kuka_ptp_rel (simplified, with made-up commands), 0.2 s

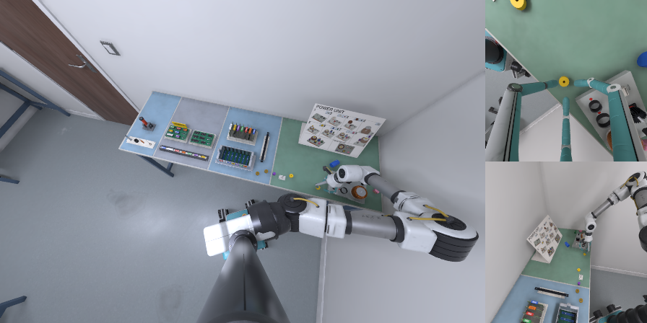R joints 51 127 -97 116 -85 45 -95, 110 -570 903, 0 -1 -100, -17 -99 1, 39, tips 0 -26 199, 22 13 199, -22 13 199. Torso joints 428. Base. Camera 31 -27 1928, 35 -9 -93, -27 -96 -1

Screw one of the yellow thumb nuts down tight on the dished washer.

PTP_REL {A1 -0.17, A2 -1.04, A3 -0.72, A4 -0.16, A5 -0.85, A6 -1.00, A7 0.50}
GRIP(39.4)
SET_torso({t1 -1.0})
